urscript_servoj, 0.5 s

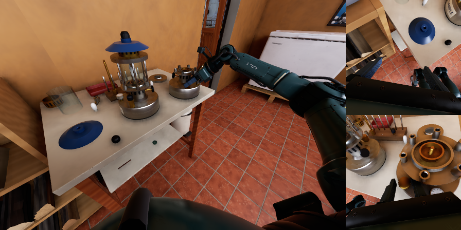R joints 88 48 -76 72 -70 61 -35, 638 -224 91, 42 60 -68, 81 -58 0, 39. L joints 140 99 -100 130 -77 101 19, 320 379 146, 41 -11 -91, -26 -97 0, 110. Torso joints 207. Base. Camera 112 -20 345, 75 -18 -64, -23 -97 0
servoj([1.5297, 0.8395, -1.3297, 1.2620, -1.2169, 1.0664, -0.6160]) # right
rq_move(164) # right
servoj([2.4472, 1.7256, -1.7412, 2.2610, -1.3483, 1.7698, 0.3391]) # left
rq_move(0) # left
set_torso([0.207])
set_base([0.000, 0.000, 0.0000])

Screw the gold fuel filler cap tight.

servoj([1.5345, 0.8382, -1.3333, 1.2628, -1.2234, 1.0715, -0.6116]) # right
rq_move(213) # right
set_base([0.000, 0.000, 0.0002])
